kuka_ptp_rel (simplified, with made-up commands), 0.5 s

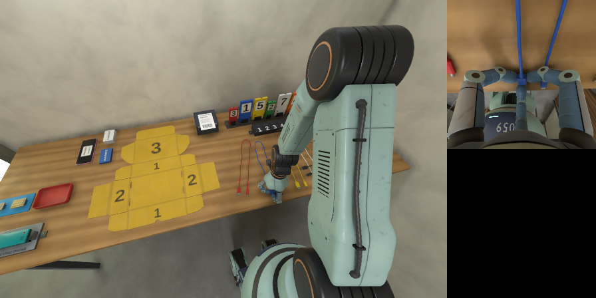R joints 14 34 134 1 14 108, 256 -80 780, -18 1 -98, -55 -83 9, 16, tips 0 -16 132, 15 8 131, -14 8 130. Torso joints 270. Base. Camera 43 192 1509, 56 -14 -82, -24 -97 0

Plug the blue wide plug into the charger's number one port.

PTP_REL {A1 0.17, A2 -5.31, A3 1.18, A4 -0.32, A5 4.10, A6 0.16}
GRIP(0.5)
SET_index({index_x -1.2, index_y 0.3, index_z 0.1})
